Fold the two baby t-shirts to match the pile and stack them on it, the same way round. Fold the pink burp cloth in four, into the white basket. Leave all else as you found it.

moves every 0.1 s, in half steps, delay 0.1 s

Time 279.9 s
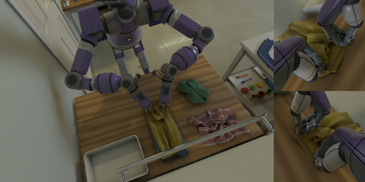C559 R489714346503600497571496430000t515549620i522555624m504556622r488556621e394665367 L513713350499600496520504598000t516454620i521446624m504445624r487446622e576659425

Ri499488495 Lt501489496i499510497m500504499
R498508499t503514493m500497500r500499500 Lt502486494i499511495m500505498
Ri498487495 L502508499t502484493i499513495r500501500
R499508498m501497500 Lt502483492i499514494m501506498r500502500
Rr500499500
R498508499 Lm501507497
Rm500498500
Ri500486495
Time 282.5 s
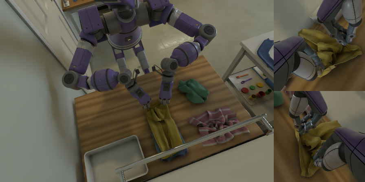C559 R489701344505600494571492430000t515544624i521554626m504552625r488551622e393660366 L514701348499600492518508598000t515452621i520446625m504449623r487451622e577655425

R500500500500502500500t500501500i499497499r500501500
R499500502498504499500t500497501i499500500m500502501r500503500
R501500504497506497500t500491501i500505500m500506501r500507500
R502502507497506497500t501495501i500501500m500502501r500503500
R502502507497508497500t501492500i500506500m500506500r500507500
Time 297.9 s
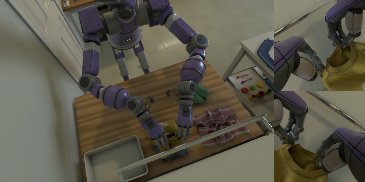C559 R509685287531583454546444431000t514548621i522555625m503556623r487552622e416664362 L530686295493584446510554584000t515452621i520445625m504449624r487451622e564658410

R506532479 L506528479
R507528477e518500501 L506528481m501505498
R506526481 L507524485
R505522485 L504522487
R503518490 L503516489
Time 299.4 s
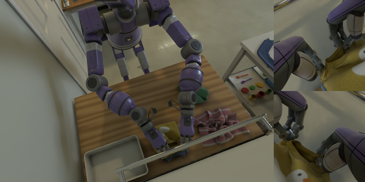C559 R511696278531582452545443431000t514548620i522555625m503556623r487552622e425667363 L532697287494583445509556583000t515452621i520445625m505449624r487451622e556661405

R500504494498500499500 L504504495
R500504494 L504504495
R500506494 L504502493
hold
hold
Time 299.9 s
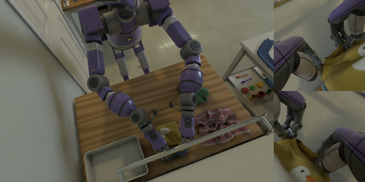C559 R511698276532582452545442432000t514548620i522555625m503556623r487552622e426667363 L533697285494583444509556582000t515452621i520445625m505449624r487451622e555661404

hold
R500500500500498500500m501493498 L499500502
Rt503513494i498488495m501495499r500502500 Lt502490496i500513495m500503499r500498500
R501498496t501496501i499500499m501503501r500508500 L501498498t501506501i501500498m499494500r500490500
R502496492t501484504i499507501m500507501r500507499 L502494492t500517503i501492500m499489501r500484501
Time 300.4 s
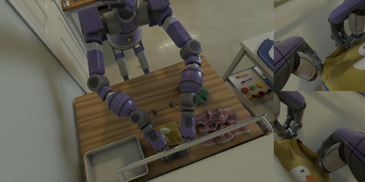C559 R511698276532582452545442432000t514547621i521556625m504556624r487555622e427666363 L533697286494583444509556582000t515453621i520445625m505448624r487448622e555661404

Rt501482504i499508501m500508501r500508500 Lt500519503i501492500m499490501r500488500
Rt501483503i500507501r500506500 Lt500514503m500492501
Rt500494501i500503500m500502500 Lt500505501
Rt500499500 Lt500502501
hold
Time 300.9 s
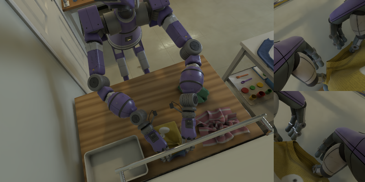C559 R511697275532582452545442432020t515529625i521564625m504564625r487564622e427666362 L534697285494583444509556582018t515469624i521437625m504436625r487436622e555660403

R501502496 L499502496i500499500
R502504492501500498500 L501504490
R507504485499500498500r500501500 L501504484498498501500t500502500r500499500
R508504480497502497500 L503504476
R508500480497502497500 L503500476496498501500t500501500
R504490487496500499500 L503488482494498500500
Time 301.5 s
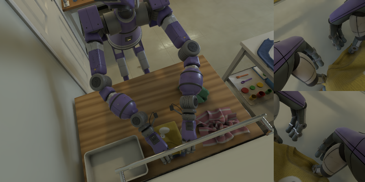C559 R513698272533581451544441432019t515530624i521564625m504564625r487565622e431665363 L534698281494582443508557582020t515471625i521436625m504436625r487436622e551658400

R502478492496500499500 L501482490t500499500
R501468496 L504472495498500499500
R496462501498498499500 L501466502
R489464507500494500500 L501468511500502500500
R485470514500492500500 L500470521500504500500
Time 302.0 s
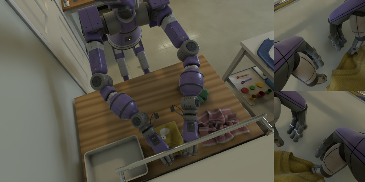C559 R513691271534579449544439434019t515530624i521564625m504564625r487565622e429662361 L535691279494580441508559580020t515471625i521436625m504436625r487435622e552655400

R480474519502490501500 L500472527502504501500
R478476523502488501500 L501478530502504501500e540484520
R478480525504488501500 L500480529502504499500e536482519
R482486526504490501500 L498484529504506499500e530488519
R482486524503490503500 L495486530e529490521
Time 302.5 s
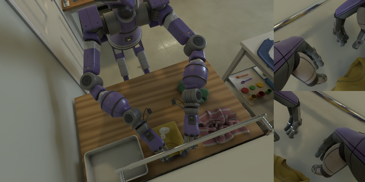C559 R508685276538580454550440437019t515530624i521564625m504564625r487565622e419658359 L535685285493581442511559580020t515471625i521436625m504436625r487435622e560653404

R482486526503490503500 L495486530502504501500e527490521
R481488528503490503500 L497488530502504501500e526492518
R481488530504490501500e461472499 L497488530504504499500e525492520
R482492530504490501500 L495492532504504499500e523492520
R483490528503490503500 L493492531504504501500e521492519
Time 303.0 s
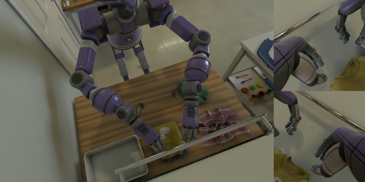C559 R503682283540582459557443441019t515530624i521564625m504564625r487565622e408653359 L533682294491583445514556581020t515471625i521436625m504436625r487435622e567651410

R485496529503490503500 L495496530502504501500e519494518
R489496524503492503500 L495496524502504499500e514496515
R490500518503494503500 L497500518
R495500511 L497500510502502501500
R496500505
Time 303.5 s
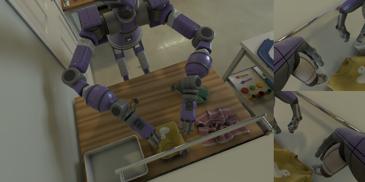C559 R499680290541584464562446444019t515530624i521564625m504564625r487565622e401647359 L532680301489584447517554582020t515471625i521436625m504436625r487435622e571650415

hold
L500500500
hold
R499500504 Lt500502500i500498500m500498500r500498500
R495500509500498500500 L501500502502502499500
R490502518501498502500 L503498503t500504500i500496500m500496500r500496500
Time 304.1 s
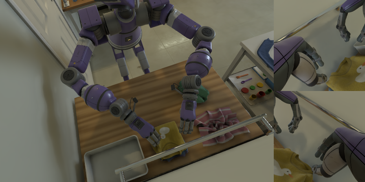C559 R499680291541584464563446444019t515530624i521564625m504564625r487565622e400647360 L532680301489584447517554582021t515471625i521435625m504435625r487434622e572649415

R486504527501498502500 L503498505504504499500
R483506535503498503500 L502498507507506498500t500504500i500496500m500496500r500496500
R482508540503496503500 L502496507507508498500t500505500i500495500m500495500r500495500
R480508544503496505500 L502498507509510497500
R480510544503496505500 L500498508511510497500t500506500i500494500m500494500r500494500
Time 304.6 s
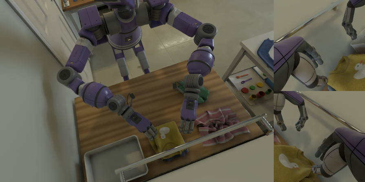C559 R495682300539586467565449445019t515530624i521564625m504564625r487565622e392648363 L532680303487587452522549584033t515477625i521429625m504429625r487428622e573642414

R483510543505496506500 L498496508511510497500t500503500i500497500m500497500r500497500
R485512543505496506500 L498498508512510495500t501507500i500494500m500494500r500494500e496462493
R487514542505496504500 L498496508512512495500t501503500i500497500m500497500r500497500e494466492
R489516543505496504500 L493494508512512493500t500508500i500493500m500493500r500493500
R489516543503494505500t500499500i500501500m500501500 L487496509515514492500t500503500i500497500m500497500r500497500
